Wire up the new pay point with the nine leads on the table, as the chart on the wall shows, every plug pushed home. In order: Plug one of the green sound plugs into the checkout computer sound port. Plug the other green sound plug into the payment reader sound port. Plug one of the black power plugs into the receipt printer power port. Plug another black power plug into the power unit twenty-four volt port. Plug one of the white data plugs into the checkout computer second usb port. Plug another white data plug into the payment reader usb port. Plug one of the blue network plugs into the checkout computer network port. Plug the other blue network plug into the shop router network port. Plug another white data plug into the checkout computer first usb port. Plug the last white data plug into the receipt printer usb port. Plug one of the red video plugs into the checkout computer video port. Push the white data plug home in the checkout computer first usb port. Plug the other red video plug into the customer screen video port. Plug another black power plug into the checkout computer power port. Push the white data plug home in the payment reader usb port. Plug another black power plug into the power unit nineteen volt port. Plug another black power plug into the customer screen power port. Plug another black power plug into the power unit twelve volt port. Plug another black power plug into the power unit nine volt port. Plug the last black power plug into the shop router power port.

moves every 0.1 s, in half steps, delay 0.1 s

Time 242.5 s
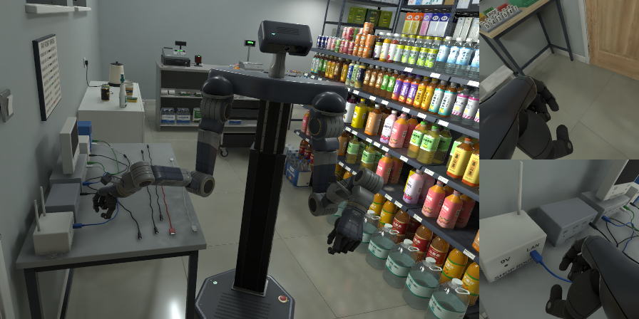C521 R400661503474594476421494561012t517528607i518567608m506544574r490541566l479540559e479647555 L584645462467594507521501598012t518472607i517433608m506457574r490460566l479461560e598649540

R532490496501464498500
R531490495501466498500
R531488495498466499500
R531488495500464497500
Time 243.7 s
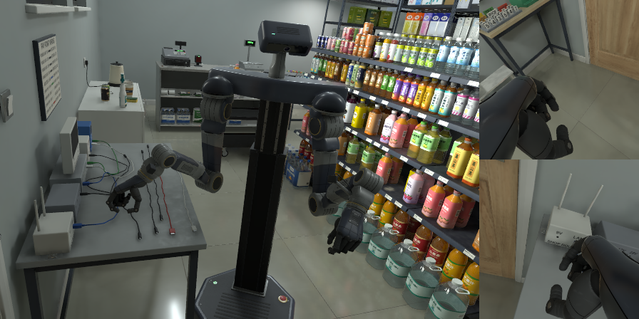C521 R422654498502594467401496484012t517528607i518567608m506544574r490541566l479540559e486650572 L584645462467594507521501598012t518472607i517433608m506457574r490460566l479461560e598649540

R530490492500462500500
R530488492500464500500
R532488493500464497500
R532488493500464497500
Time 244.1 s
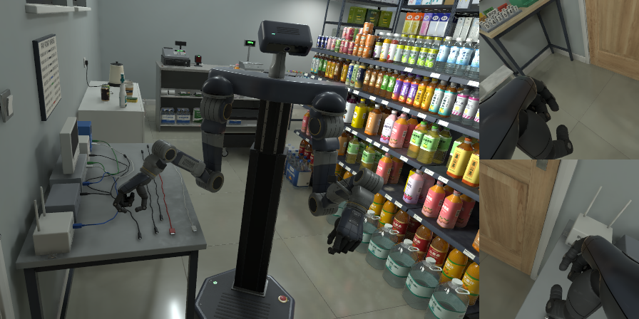C521 R429651496512594469410497457012t517528607i518567608m506544574r490541566l479540559e486650573 L584645462467594507521501598012t518472607i517433608m506457574r490460566l479461560e598649540

R530488492501464498500
R529488494501466498500
R532488493498466499500
R532490493498464499500
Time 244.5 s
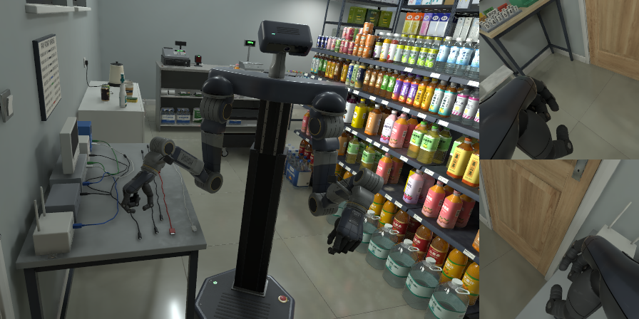C521 R436649494520594474425498434012t517528607i518567608m506544574r490541566l479540559e485650571 L584645462467594507521501598012t518472607i517433608m506457574r490460566l479461560e598649540

R532488493501464498500
R530488492501464498500
R530490492500464497500
R532490493500464497500
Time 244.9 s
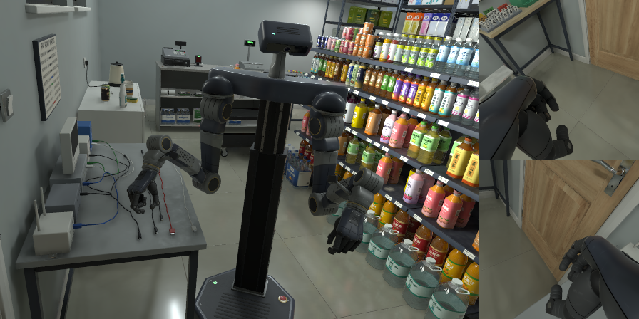C521 R443647493527594481446499416012t517528607i518567608m506544574r490541566l479540559e483650567 L584645462467594506521501598012t518472607i517433608m506457574r490460566l479461560e598649540

R532488493501464498500
R532488493501464498500
R531488491501464498500
R530490492501468498500
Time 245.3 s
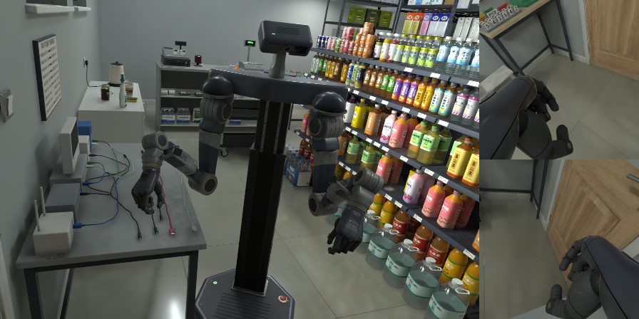C521 R451644491532594490471500404012t517528607i518567608m506544574r490541566l479540559e479649562 L584645462467594506521501598012t518472607i517433608m506457574r490460566l479461560e598649540

R520492497500480500500
hold
hold
hold
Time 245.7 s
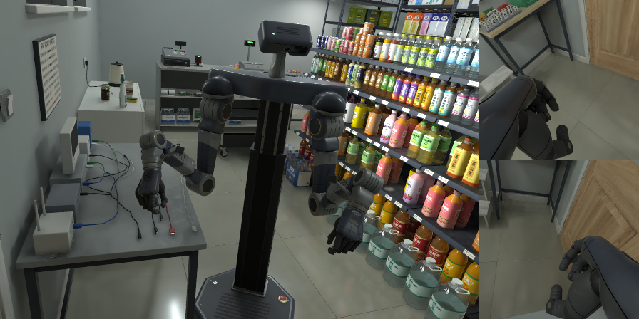C521 R453643490533594493479500402012t517528607i518567608m506544574r490541566l479540559e478648560 L584645462467594506521501598012t518472607i517433608m506457574r490460566l479461560e598649540

B497498498
B489494492
B478488484
R497498510498500499500 B467482476
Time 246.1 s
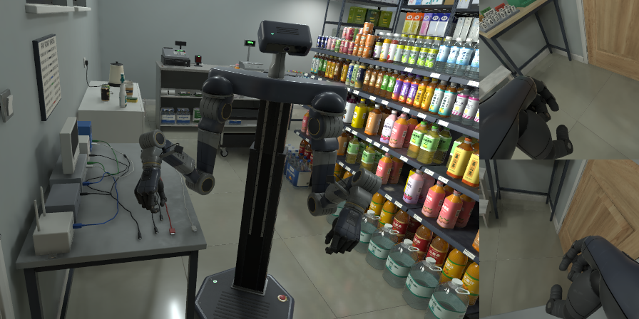C521 R450644496533594493477501403012t517528607i518567608m506544574r490541566l479540559e476648567 L580646465466594508523500597012t518472607i517433608m506457574r490460566l479461560e595649544

B457477469
B450474464
B446473462
B445472461
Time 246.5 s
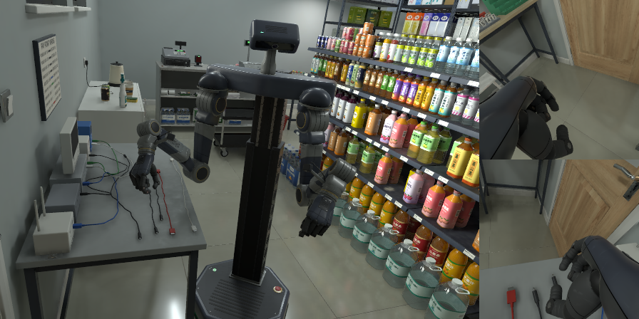C521 R435644531532594488467500406012t517528607i518567608m506544574r490541566l479540559e469648597 L561645486468594511533501594012t518472607i517433608m506457574r490460566l479461560e585649562

B447473461
B451475464
B458478469
B467482476
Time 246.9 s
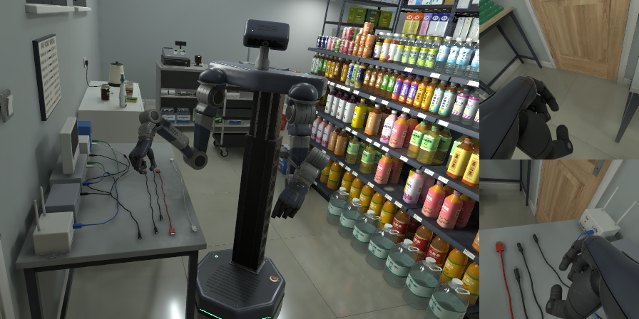C521 R424643567531594485457500410012t517528607i518567608m506544574r490541566l479540559e465648628 L544645508469594514543501590012t518472607i517433608m506457574r490460566l479461560e576649580

B477488484
B489494492
hold
hold
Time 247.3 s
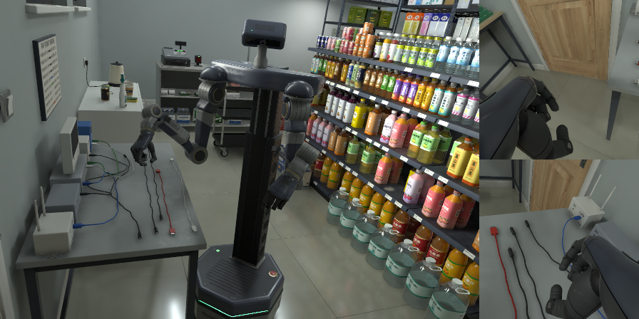C521 R422643577530594484454499411012t517528607i518567608m506544574r490541566l479540559e464648638 L540645515470594515546501589012t518472607i517433608m506457574r490460566l479461560e574649586

hold
R499498504
hold
hold
